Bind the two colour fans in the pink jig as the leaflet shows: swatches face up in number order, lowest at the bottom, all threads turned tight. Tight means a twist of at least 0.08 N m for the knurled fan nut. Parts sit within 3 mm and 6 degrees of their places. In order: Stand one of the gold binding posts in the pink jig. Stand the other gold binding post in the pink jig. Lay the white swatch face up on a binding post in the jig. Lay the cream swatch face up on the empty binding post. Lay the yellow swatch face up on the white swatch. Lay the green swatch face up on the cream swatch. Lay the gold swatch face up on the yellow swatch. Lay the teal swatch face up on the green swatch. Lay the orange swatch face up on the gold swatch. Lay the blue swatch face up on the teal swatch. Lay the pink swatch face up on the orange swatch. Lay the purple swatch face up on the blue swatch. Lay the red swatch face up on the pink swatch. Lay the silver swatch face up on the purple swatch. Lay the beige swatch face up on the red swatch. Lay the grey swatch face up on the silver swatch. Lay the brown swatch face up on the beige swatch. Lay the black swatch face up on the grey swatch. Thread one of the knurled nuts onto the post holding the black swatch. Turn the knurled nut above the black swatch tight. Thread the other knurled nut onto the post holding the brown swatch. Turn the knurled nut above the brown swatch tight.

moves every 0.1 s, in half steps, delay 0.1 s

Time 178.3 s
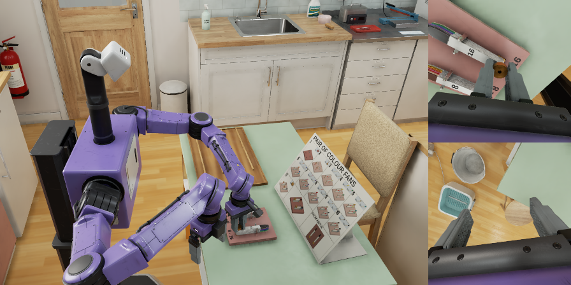C533 R497714438500600500565500576094e435675384 L523762504500600500413500450024e487698579

hold
L498500498500500500500
hold
L500500500
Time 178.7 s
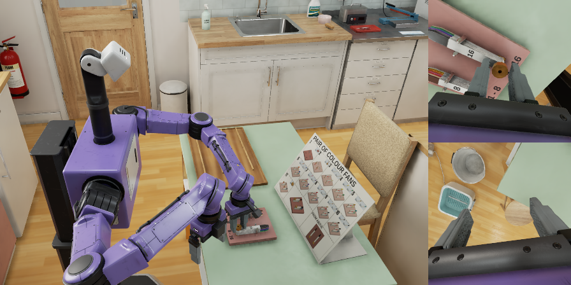C533 R497714438500600500565500576094e435675384 L523762504500600500412500453033e487698579

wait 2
L500500500500456500500
L500500500500414500500e503480496
L500500500500384500500
L500500500500378500500e503472494
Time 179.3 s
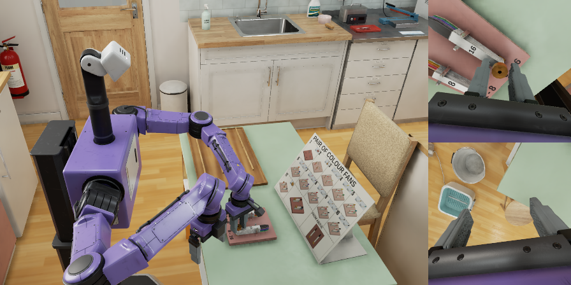C533 R497714438500600500565500576094e435675384 L524763504500600500432500427033e487695579

L500498502500378500500
L500498502500378500500e501472496
L500498500500378500500
L498500500500378500500e499472492
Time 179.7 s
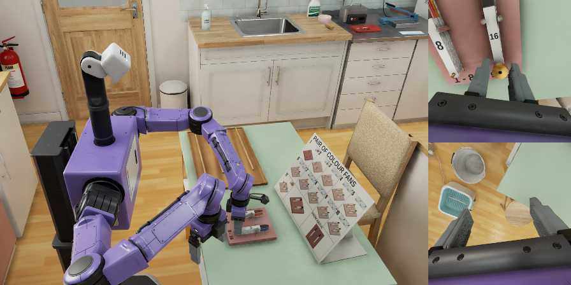C533 R497714438500600500565500576094e435675384 L524762505500600500494500400033e487691578

L498500500500378500500
L500500500500378500500e497470491
L500500500500378500500
L500500500500378500500e496470489
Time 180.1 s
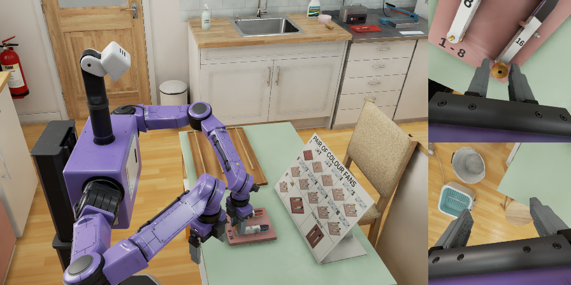C533 R497714438500600500565500576094e435675384 L523763504500600500573500432033e487683576

L500498500500380500500
L500498500500380502500e496474485
L500498500500378502500
L500500500500378502500
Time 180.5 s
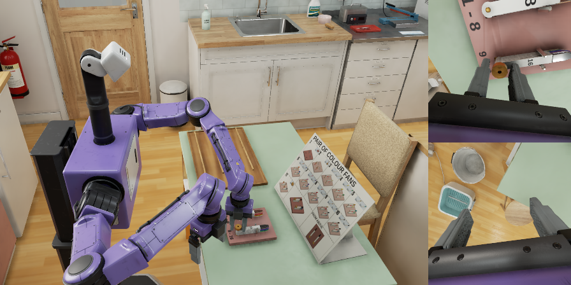C533 R497714438500600500565500576094e435675384 L523762504500600500600500503033e486678573

L500500502500378500500e492464476
L500500502500378500500e491468480
L498500500500378500500
L500498500500378500500e488468476
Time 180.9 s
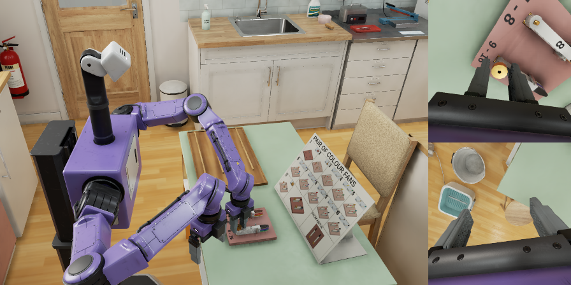C533 R497714438500600500565500576094e435675384 L523763505500600500569500573033e484671569

L500498500500378500500
L500498500500378500500e486472473
L500500500500378500500
L500500500500378500500
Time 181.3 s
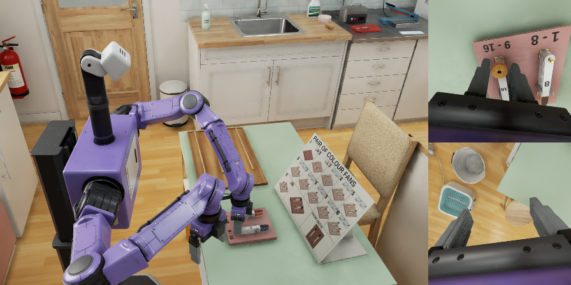C533 R497714438500600500565500576094e435675384 L523762504500600500507500600033e482667565

L500500500500378500500e483474467
L500498500500380500500
L500500500500380500500
L500500502500386500500
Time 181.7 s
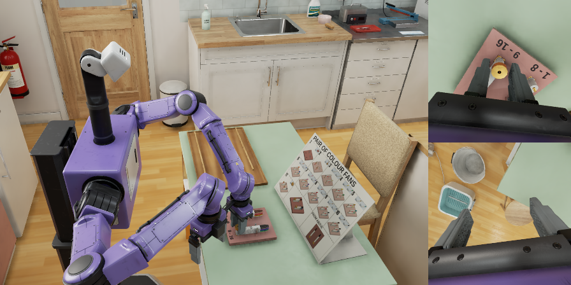C533 R497714438500600500565500576094e435675384 L523763504500600500434500576033e479662559

L500500500500418500500
L500498500500454500500
hold
hold
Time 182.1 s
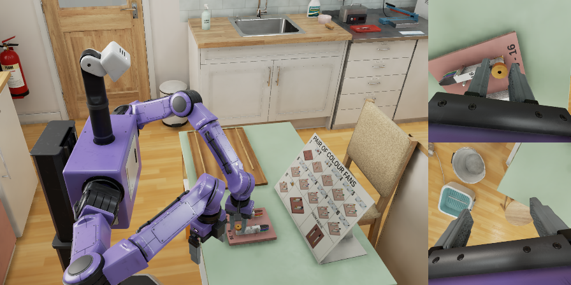C533 R497714438500600500565500576094e435675384 L523762504500600500404500528033e475659553

hold
L500500500500500500485
hold
hold
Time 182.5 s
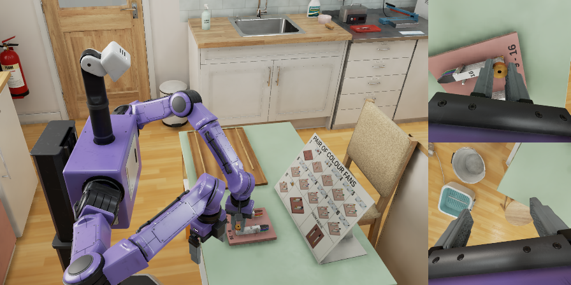C533 R497714438500600500565500576094e435675384 L523762504500600500404500527023e475659553

hold
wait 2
L500500502500546500500e512510522
L500500502500594500500
L500500502498624500500
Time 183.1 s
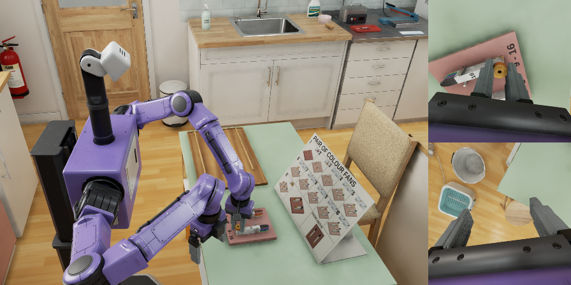C533 R497714438500600500565500576094e435675384 L523762504500600500414500551023e477660556

L500500500500630500500e523528541
L500500500500630500500
L500500500500630500500
L500500502500630502500e518532536
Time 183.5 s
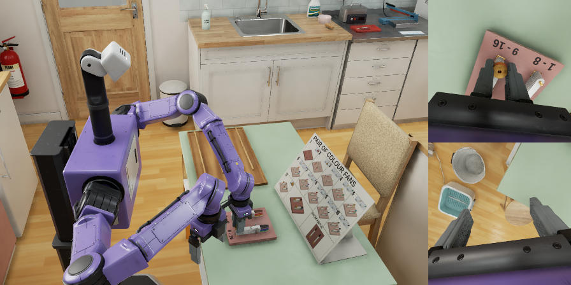C533 R497714438500600500565500576094e435675384 L523762504500600500470500595023e480664561

L500500502500630500500
L500500502500630500500e517538533
L500500502500630500500
L500500502500630500500
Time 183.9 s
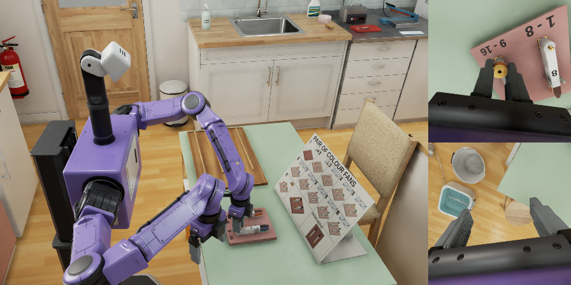C533 R497714438500600500565500576094e435675384 L523762504500600500550500586023e483669568

L500500502500630500500e512538522
L500502500502630500500
L500502500502630500500e509542518
L500500500500630500500
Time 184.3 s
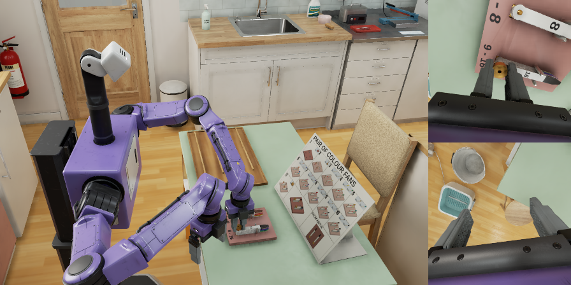C533 R497714438500600500565500576094e435675384 L523762504500600500598500521023e485676573

L500500502498630500500e506538521
L500500502500630500500
L500500502500630500500e504536513
L500500500500630500500
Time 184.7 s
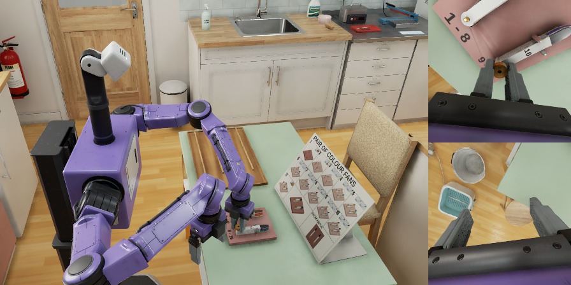C533 R497714438500600500565500576094e435675384 L524762504500600500581500441023e487683576

L500502500500630500500e502540511
L500500502500630500500
L500500502500630500500e501534508
L500500502500630500500
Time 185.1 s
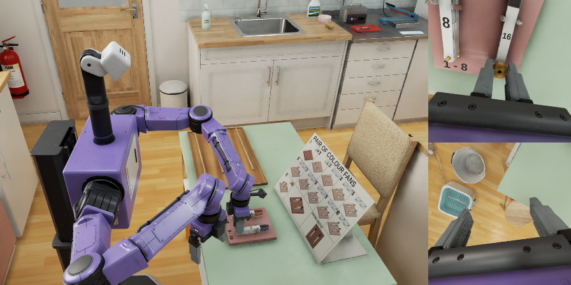C533 R497714438500600500565500576094e435675384 L524762504500600500511500401023e487690578

L498502500500630500500e499534506
L498500502500630500500
L500500502500624500500e497532506
L500500502500592500500
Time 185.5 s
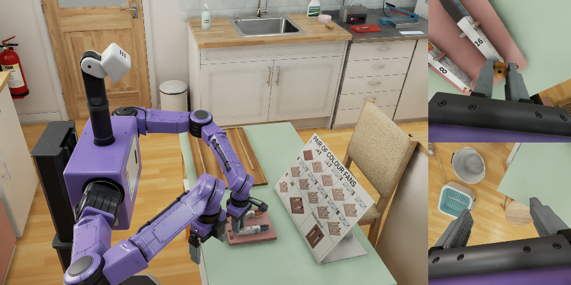C533 R497714438500600500565500576094e435675384 L523763504500600500427500432023e487697579

L500500500500554500510
hold
L500500500500506500500
hold
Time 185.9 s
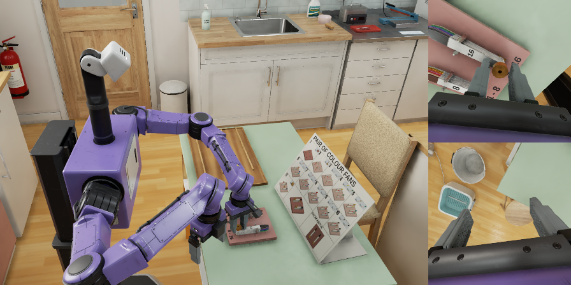C533 R497714438500600500565500576094e435675384 L524763504500600500413500451033e487698579

hold
hold
L500500500500456500500
L500500500500414500500e503480496
L500500502500384500500
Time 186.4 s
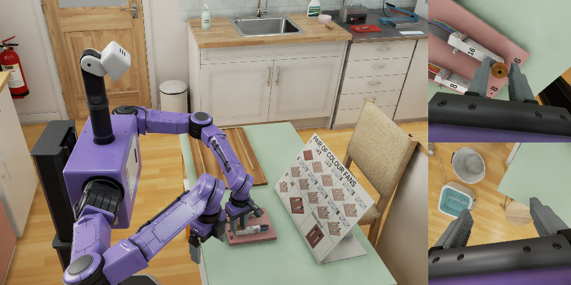C533 R497714438500600500565500576094e435675384 L524763504500600500427500432033e487696579

L500500500500378500500e500476498
L500498500500378500500
L500500500500378500500e499474496
L500500502500378500500
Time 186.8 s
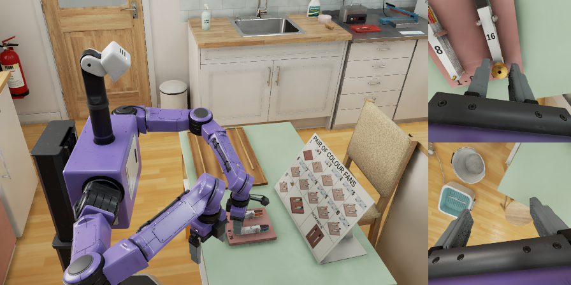C533 R497714438500600500565500576094e435675384 L523763504500600500486500401033e487693579

L500500500500378500500e499472494
L500498500500378500500
L500498500500378500500e497468491
L500498500500378500500
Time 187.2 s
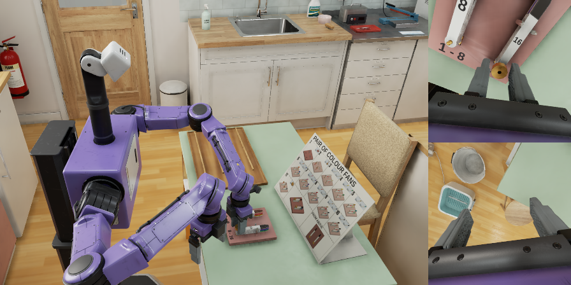C533 R497714438500600500565500576094e435675384 L524763504500600500568500426033e487685577

L498500500500378500500e498474486
L500500500500378500500
L500500502500378502500
L500500502500378500500e495468481
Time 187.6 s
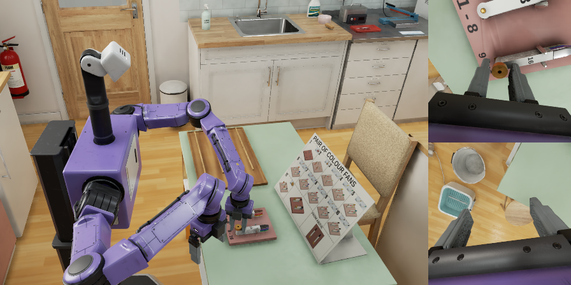C533 R497714438500600500565500576094e435675384 L523763504500600500600500496033e486679574

L500500500500378500500
L498500500500378500500
L500498500500380500500e491468480
L500498500500380500500
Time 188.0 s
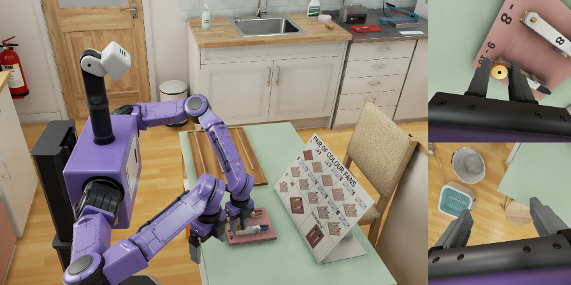C533 R497714438500600500565500576094e435675384 L523763504500600500580500560033e485674571

L500498500500378500500
L500500502500378500500e488470474
L500500500500378500500
L500500500500378500500
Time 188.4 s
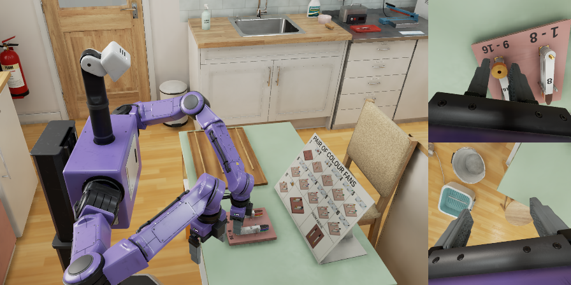C533 R497714438500600500565500576094e435675384 L523763504500600500515500599033e483668566

L500498500500378500500e483472469
L500498500500378500500
L500500502500380500500
L500500500500380500500e482478464
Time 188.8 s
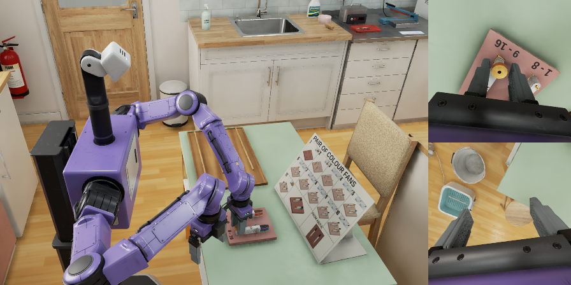C533 R497714438500600500565500576094e435675384 L523763504500600500440499580033e480663561

L500500500500386500500
L500498500500416500500
L500498502500454498500
hold
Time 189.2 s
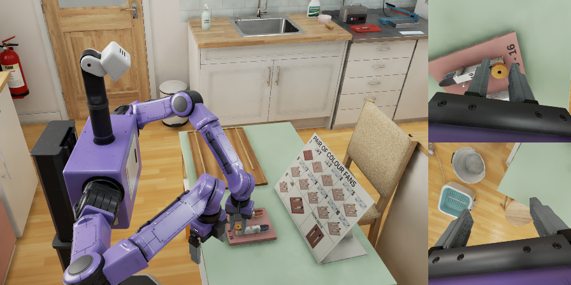C533 R497714438500600500565500576094e435675384 L523763504500600500404500527033e476659554

L500500500
L500502500500500500500
L500502500500500500485
hold
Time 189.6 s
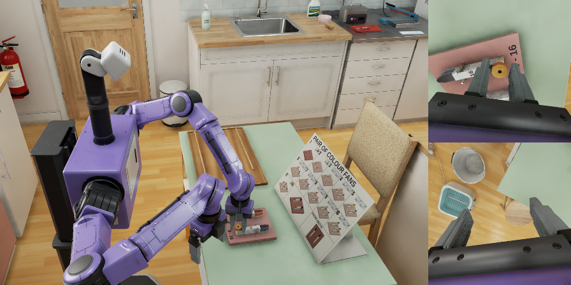C533 R497714438500600500565500576094e435675384 L523763504500600500403500525022e476659553

hold
hold
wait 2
L500500500500546502500
L500500500500594502500e520520536
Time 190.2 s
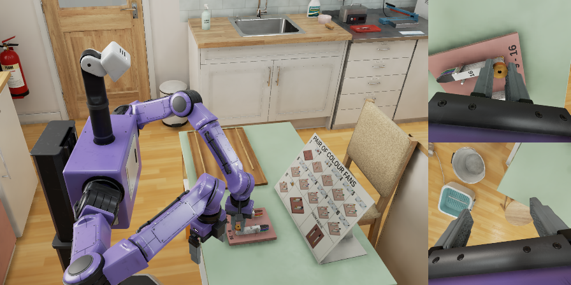C533 R497714438500600500565500576094e435675384 L523763504500600500404500526023e476659553

L500500500500624500500
L500500502498630500500
L500500502500630500500e521528542
L500500500500630500500
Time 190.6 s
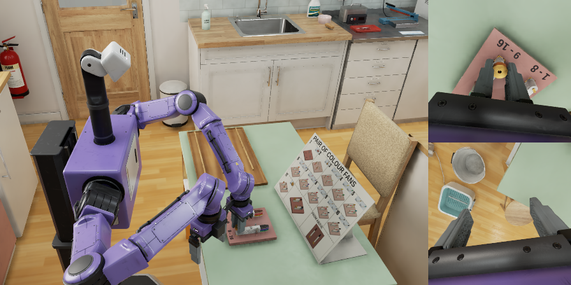C533 R497714438500600500565500576094e435675384 L523763504500600500458500591023e480664562

L500500500500630500500
L500500502500630502500e517536533
L500500502500630500500
L500500502500630500500e515538531
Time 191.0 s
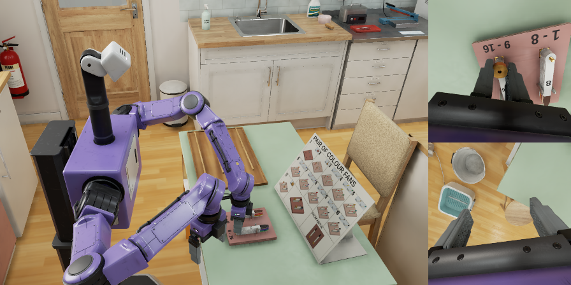C533 R497714438500600500565500576094e435675384 L523763504500600500530500596023e483668566

L500500502500630500500
L500500502502630500500e512542522
L500500502502630500500
L500500500500630500500
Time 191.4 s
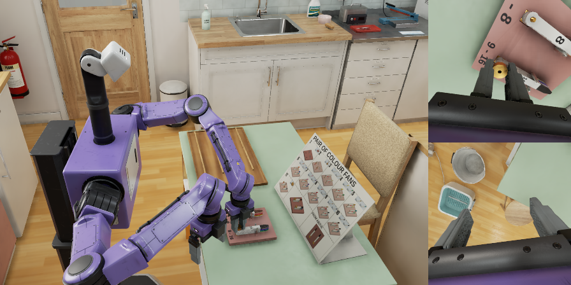C533 R497714438500600500565500576094e435675384 L523763504500600500595500532023e486677573

L500500500500630500500e505534519
L500500500500630500500
L500500500500630500500e503536517
L500500502500630500500
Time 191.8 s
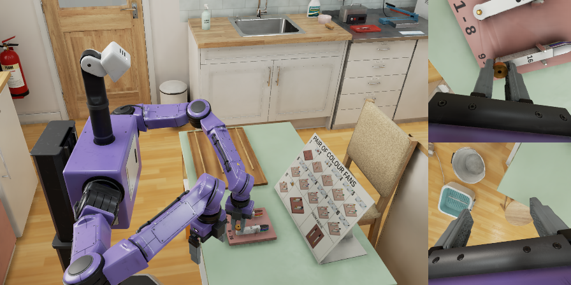C533 R497714438500600500565500576094e435675384 L523763504500600500588500452023e487683575

L500500502500630500500e504540515
L500500502500630500500
L500500502500630500500
L500500502500630500500e498534512
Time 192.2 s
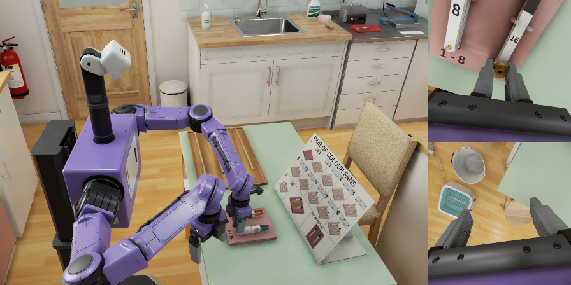C533 R497714438500600500565500576094e435674383 L524763504500600500523500403023e487689578

L498500500500630500500
L500500500500630500500e499536504
L500500502500630500500
L500500502500624500500e497532508
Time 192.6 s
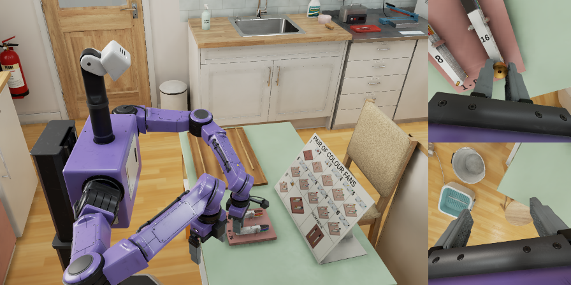C533 R497714438500600500565500576094e435675384 L523763504500600500443500418023e487696579

L500500502500592500500
L500500502500552500510
L500500502500520500500
L500500500500506500500
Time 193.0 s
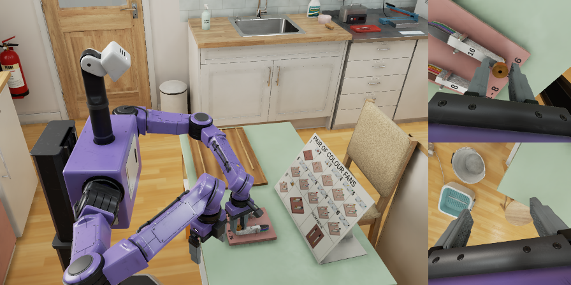C533 R497714438500600500565500576094e435675384 L524763505500600500415500448033e487699580

hold
hold
hold
L498500500500456500500
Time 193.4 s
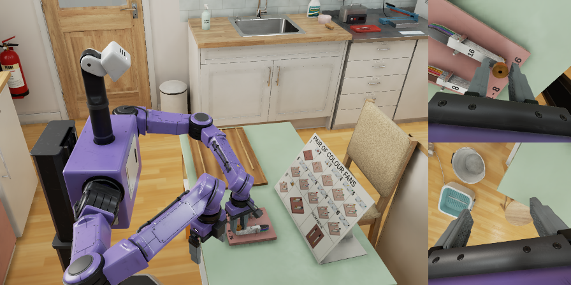C533 R497714438500600500565500576094e435675384 L524763505500600500414500449033e487699579

L498500500500414500500e503478496
L500498500500384500500e503478494
L500498500500380500500
L500500500500378500500
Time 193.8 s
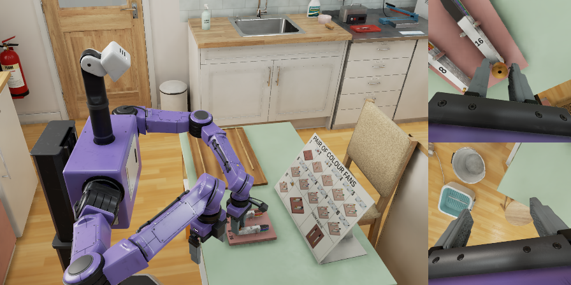C533 R497714438500600500565500576094e435675384 L523763504500600500460500408033e487695579

L500500500500378500500e503472494
L500500500500378500500
L500500500500378500500
L500498500500378500500e499470492
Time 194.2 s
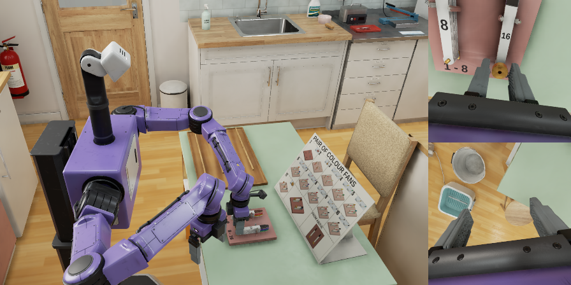C533 R497714438500600500565500576094e435675384 L523763504500600500536500407033e487689578

L500498502500378500500
L500498502500378500500
L500500502500378500500e498470487
L500500500500378500500
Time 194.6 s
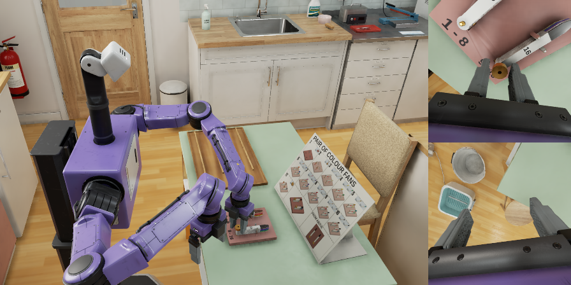C533 R497714438500600500565500576094e435675384 L524763505500600500591500460033e487682576

L498500500500378500500
L500498500500378500500e495468483
L500498500500378500500
L500500500500378502500
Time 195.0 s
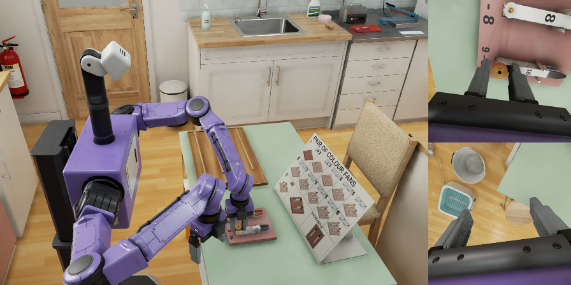C533 R497714438500600500565500576094e435675384 L523763504500600500596500527033e486678573

L500500500500378500500e491470480
L500500500500378500500
L500500502500378500500
L500498500500378500500
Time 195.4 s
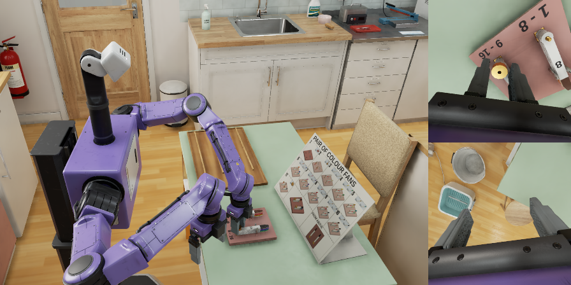C533 R497714438500600500565500576094e435675384 L523763504500600500549500587033e484672569

L500498500500380500500e486470473
L500498500500380500500
L500500500500378500500
L500500500500378500500e483472469
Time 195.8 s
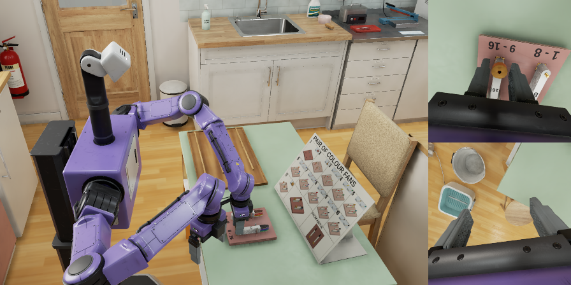C533 R497714438500600500565500576094e435675384 L523763504500600500465500594033e481665562

L500500500500378500500
L500500500500378500500
L500500500500386500500e480480466
L500498500500418500500
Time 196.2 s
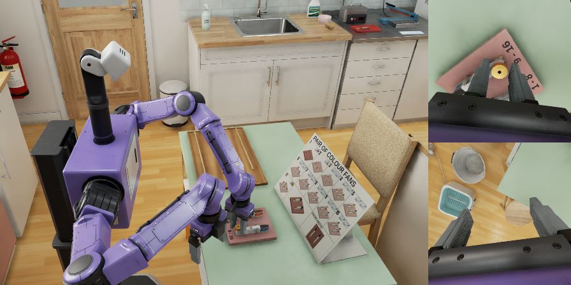C533 R497714438500600500565500576094e435675384 L523763504500600500413499550033e478661557

L500498502500456500500
L500500502500484498500
hold
L500500500500500500500
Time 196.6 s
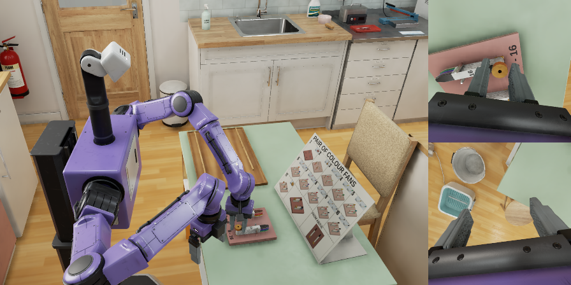C533 R497714438500600500565500576094e435675384 L523763505500600500403500523033e476659554

L500500500500500500494
hold
L500500500500500500494
hold
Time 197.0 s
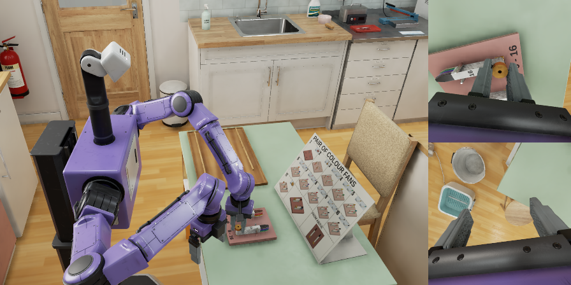C533 R497714438500600500565500576094e435675384 L523763504500600500403500523023e476659554

L500500500500500500494
hold
hold
hold
L500500500500546500500
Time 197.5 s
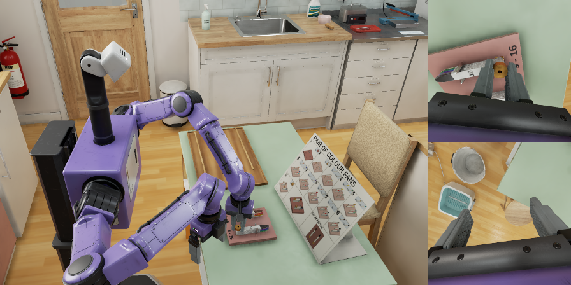C533 R497714438500600500565500576094e435675384 L523763504500600500403500523023e476659554

L500500500500592500500e518516534
L500500500500624500500
L500500500498628502500
L500500500500628502500e521532540
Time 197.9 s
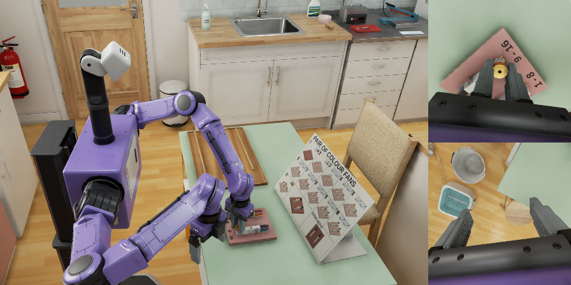C533 R497714438500600500565500576094e435675384 L524763504500600500438500578023e479663560

L498500500500628502500
L498500502500630500500
L498500502500630500500e516534535
L498500502500628500500
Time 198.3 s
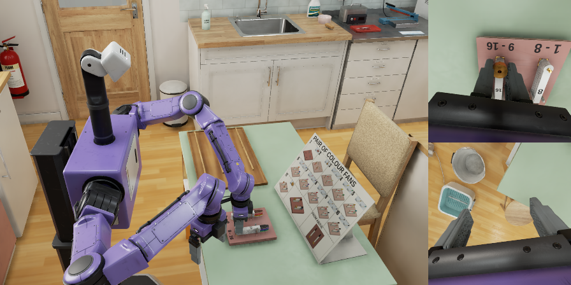C533 R497714438500600500565500576094e435675384 L523763504500600500516500599023e483668567

L500500502500628500500
L500500502500628502500e512536524
L500500502502628500500
L500500502502628500500e511542520
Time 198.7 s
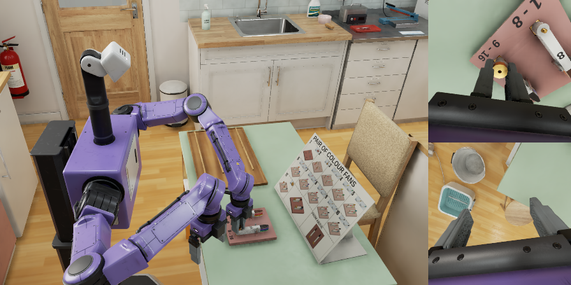C533 R497714438500600500565500576094e435675384 L523763504500600500577500564023e485673571

L500500502500630500500
L500500502500630500500
L500500502500630500500e505536517
L500500500500628500500
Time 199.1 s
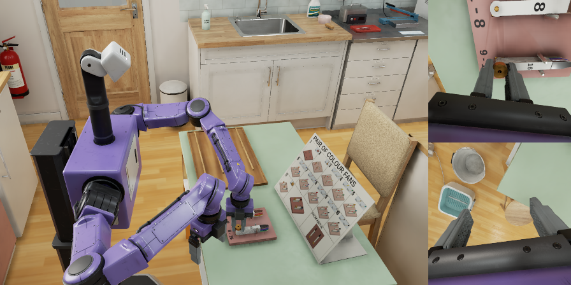C533 R497714438500600500565500576094e435675384 L523763504500600500597500476023e486682575

L500500500500620500500e504536511
L500500500500584500500
hold
L500500500500512500494
